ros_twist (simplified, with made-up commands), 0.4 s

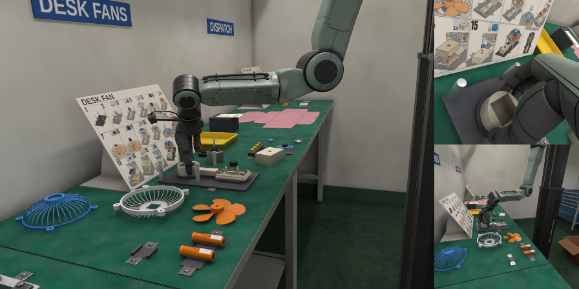R 555 97 842, -5 -2 -100, 50 -87 -1, 60, tips 20 16 149, 31 95 150, 8 95 150, -14 51 67. Base. Camera 88 969 1156, 38 -89 -25, -93 -37 -6

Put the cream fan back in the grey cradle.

twist: {linear: {x: 0.000, y: 0.000, z: -0.014}, angular: {x: 0.00, y: -0.01, z: 0.00}}
gripper: {position: 0.045}
thumb: {thumb_x: 0.003, thumb_y: 0.001, thumb_z: -0.002}
index: {index_x: 0.000, index_y: 0.000, index_z: 0.000}
middle: {middle_x: 0.000, middle_y: 0.000, middle_z: 0.000}
ring: {ring_x: 0.000, ring_y: 0.000, ring_z: 0.000}
cmd_vel: {linear: {x: 0.000, y: 0.000}, angular: {z: 0.000}}
